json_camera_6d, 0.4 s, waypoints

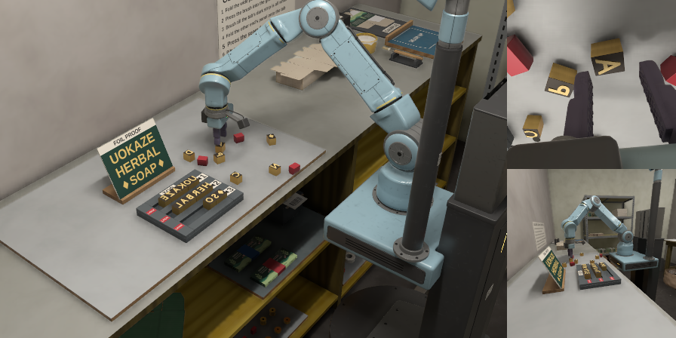R -104 -85 1871, 0 82 57, 34 -54 77, 37. Camera 1064, 0 -82 -57
{"arm": {"position": [-0.104, -0.085, 1.871], "rotation": [-0.940, -0.197, 0.280, 0.342, -0.539, 0.770], "gripper": 0.037}}

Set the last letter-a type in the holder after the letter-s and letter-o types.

{"arm": {"position": [-0.104, -0.066, 1.884], "rotation": [-0.940, -0.196, 0.279, 0.341, -0.539, 0.770], "gripper": 0.037}}
